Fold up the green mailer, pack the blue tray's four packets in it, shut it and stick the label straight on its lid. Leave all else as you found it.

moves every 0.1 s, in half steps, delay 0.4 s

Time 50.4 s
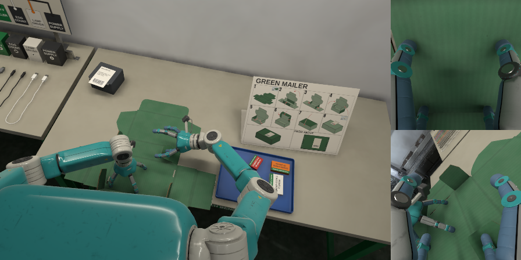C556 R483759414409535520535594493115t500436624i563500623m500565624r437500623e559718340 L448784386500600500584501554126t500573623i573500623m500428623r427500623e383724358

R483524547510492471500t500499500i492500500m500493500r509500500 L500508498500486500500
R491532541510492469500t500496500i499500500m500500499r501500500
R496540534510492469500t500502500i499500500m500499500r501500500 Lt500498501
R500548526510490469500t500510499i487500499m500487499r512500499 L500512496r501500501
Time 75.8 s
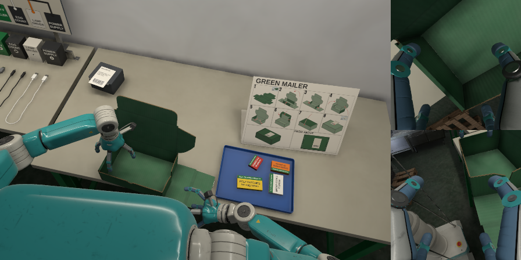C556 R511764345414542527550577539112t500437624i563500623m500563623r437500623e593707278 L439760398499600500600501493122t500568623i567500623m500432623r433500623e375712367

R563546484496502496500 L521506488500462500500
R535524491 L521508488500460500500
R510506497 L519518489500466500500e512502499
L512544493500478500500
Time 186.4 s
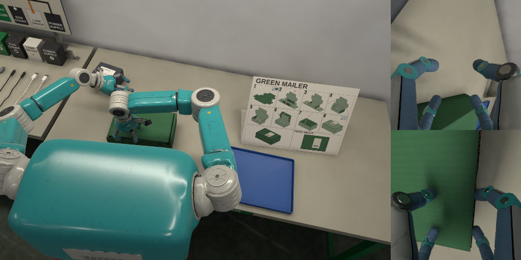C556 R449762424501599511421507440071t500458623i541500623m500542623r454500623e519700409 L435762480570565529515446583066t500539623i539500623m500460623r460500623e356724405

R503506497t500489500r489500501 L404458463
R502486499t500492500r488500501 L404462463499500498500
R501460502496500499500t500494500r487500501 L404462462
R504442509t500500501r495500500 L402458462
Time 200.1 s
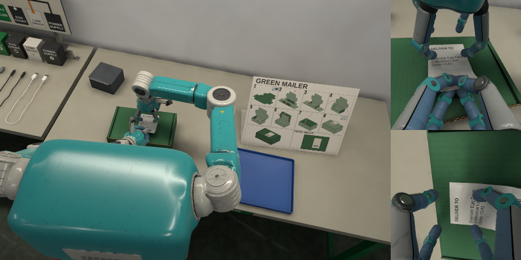C556 R467760447502599515422511439065t500460623i539500623m500539623r460500623e531698410 L463761425532555577570431519000t500507623i507500623m500494622r493500623e377752389

Ri500500501m500501501 Li485503490m501518488
Li485503490m501518488
R501512498i501500502 Li485503490m502518488
Rm500501502 Li485503491m502518488
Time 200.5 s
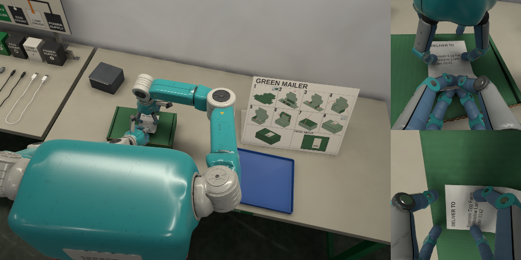C556 R467762447502599515422511439065t500460623i539500622m500539622r460500623e531699410 L463762425531556577571432521000t500507623i507500623m500494623r493500622e377752389

Lt500495498i492501496m501509495r508500496
Lt500501500i499500500m500501500r501500500
Rm500502502 Lt500501500i501500500m500499500r499500500
Lt500503499i503500499m500497499r498500499
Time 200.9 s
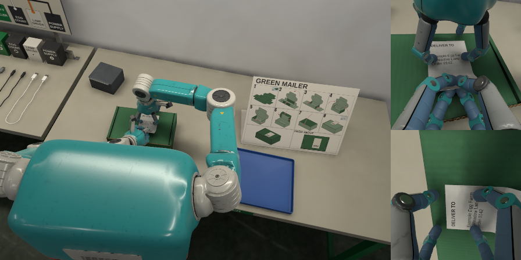C556 R467762447502599515422510439065t500460623i539500622m500539622r460500623e531699410 L463762425532556577571432521000t500507623i507500623m500494623r493500622e377752389

Lt500503499i503500499m500496499r497500499
Lt500507499i508500499m500492499r492500499
Rm500503501 Lt500506501m500491500r491500500
Lm500491500r492500500
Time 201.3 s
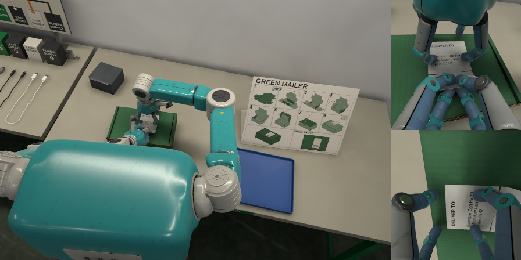C556 R467762447502599514422510439065t500460623i539500623m500539623r460500623e531699410 L463762425532556577570432520003t500509623i508500624m500492623r491500624e378752389

Ri502500502 Lt500502501i503500501m500492501r496500501
Lr500500501
L494498498493498502500m500494501
Rm500504501 L493496496482498504500
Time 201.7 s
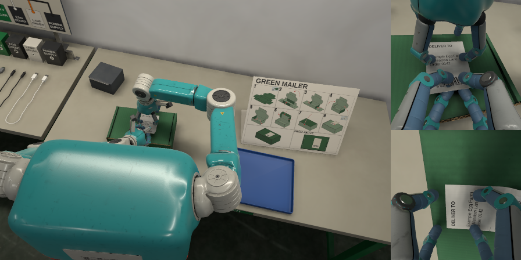C556 R467762446501599514422510439065t500460623i539500623m500539623r460500623e531699410 L464761425532556577570432520015t500515623i515500622m500486622r484500622e378752389

L494496492474500504500m500495501
Ri503500501 L493494486474500504500e510492511
L494492482479500503500m500501501e508486517
Rm500504501 L496490476483500502500m500504500r504500498e504484518
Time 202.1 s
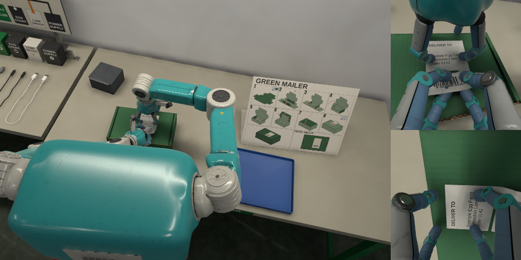C556 R467762446502599514422510439065t500460623i539500623m500539623r460500623e531699410 L464761425532558575571433522020t500516623i517500623m500483623r482500624e378752390

L493490471487500501500r504500497e499490510
L490488468e498500501
Ri500500501 L488490476r500500499e497504497
hold
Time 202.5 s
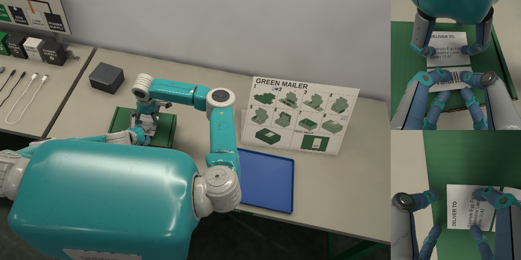C556 R466762446502599514422510439066t500460623i541500623m500540623r460500623e531699410 L462761422530570564572439533023t500516623i517500623m500479624r482500625e380750392

Ri499500501m500501500 L498498499r498500501
hold
Ri498500501m500500501
hold
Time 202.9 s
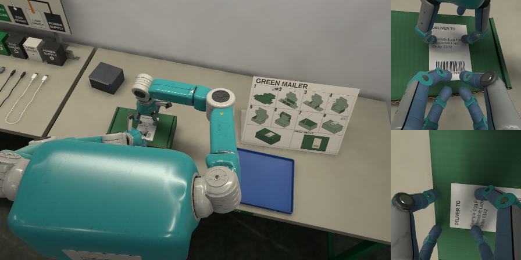C556 R466762446501599514422510439067t500460623i542500623m500541623r460500623e531699410 L461759417530573561572440536020t500516623i517500623m500483623r485500622e380749393

Rm500499501
Ri497500501 L501500504
hold
Rm500498500
Ri496500501
hold
R503512503m500497500 L495498503
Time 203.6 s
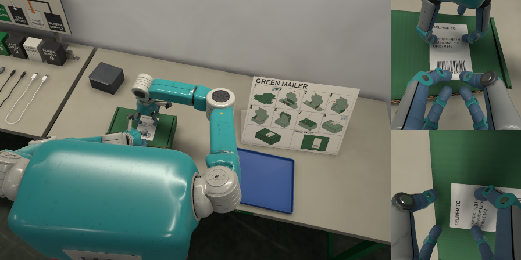C556 R466762446502599514422510439067t500460623i542500623m500541623r460500623e531699410 L460760417530573561572440536020t500516623i517500623m500483623r484500623e380749393

R504500501i495500501 L467492508506498500500
R503488497 L437486512515494500500
R499480479 L424484515517492498500e425492485
R495478457i500500499m500501500 L425484518517492498500e425490480
R495486449i502500499m500501500 L433492528518492501500e428488481
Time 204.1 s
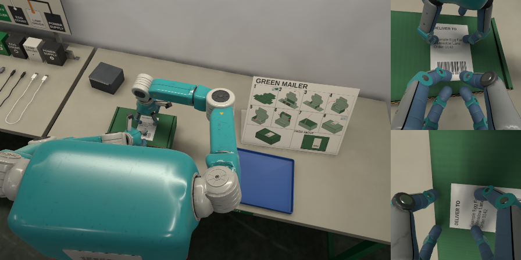C556 R467762446502599514422510439067t500460623i541500623m500541623r460500623e531699410 L459759417530573562572440535020t500516623i517500623m500483623r484500623e379749393

R494496451i503500499 L438500538518492501500
R498508462 L441498544516492500500
R498516477 L439492544515492500500
R499522487 L439484544514494504500
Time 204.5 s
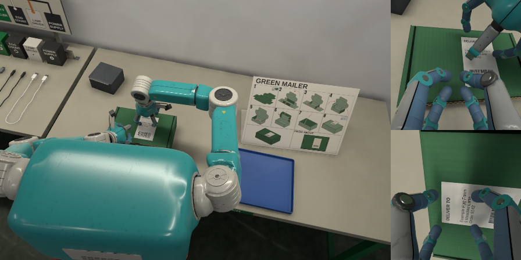C556 R466759440502599515422511439065t500460623i537500624m500539623r460500623e533697410 L444756422527564572570435531020t500516623i517500623m500483623r484500623e364747391

R500522494 L442476547511494505500
R501514498 L448474550509492506500
R500510500 L451478553509492506500
R500496500 L457484563509492506500e477476500
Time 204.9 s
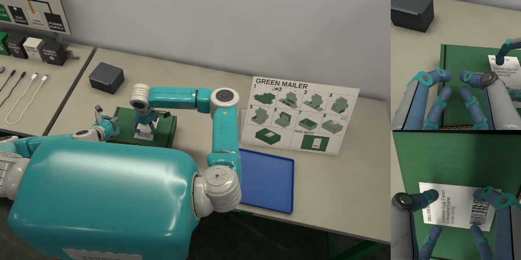C556 R465762433502599515422511439065t500460623i540500623m500540623r460500623e534699409 L429755433522554581569432527020t500516623i517500623m500483623r484500623e347741387

R500484506i500500501 L459488570509492506500e484480504
R505480530e497482503 L462490573509494506500e488478507
R506486555 L464492573509494506500
R508492570 L462492573509492506500
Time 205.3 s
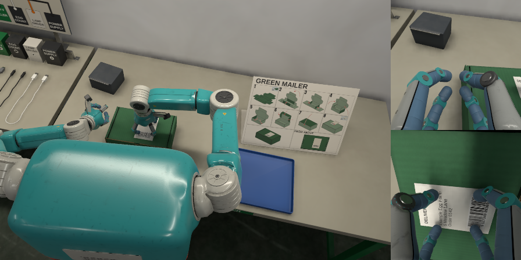C556 R465763433502599515422510439065t500460623i540500622m500539623r460500623e534700409 L419751443515550585570434526020t500516623i517500623m500483623r484500623e341735388

R506496570 L466492566509494506500
R506500557 L479492540
R504506540 L493496513
R503516519 L499496498502498501500
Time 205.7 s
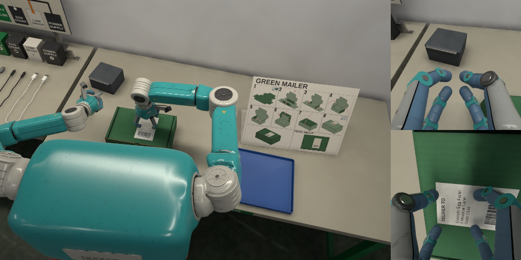C556 R467760444502599515422511439066t500460623i540500623m500540623r460500623e532697410 L410749462508545589572436526020t500516623i517500623m500483623r484500623e338729390

R500520506
R500514500 L501498498500500500500
R500510500
R500494500 L499500502
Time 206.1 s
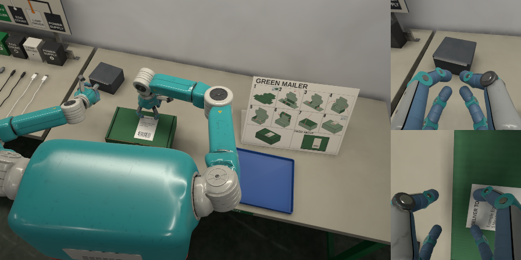C556 R468761453502599515422511439066t500460623i540500623m500540623r460500623e529697410 L407748467506543590573436525020t500516623i517500623m500483623r484500623e338727391

R500472500
R501444498
R501430496
R501452498
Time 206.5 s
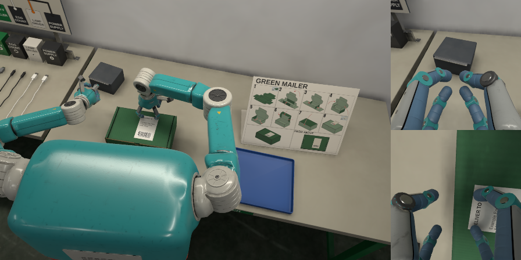C556 R468762453502599514422510439066t500460623i540500623m500540623r460500623e528698410 L407749467505542590573436526020t500516623i517500623m500483623r484500623e338727391

R501482498
hold
hold
hold
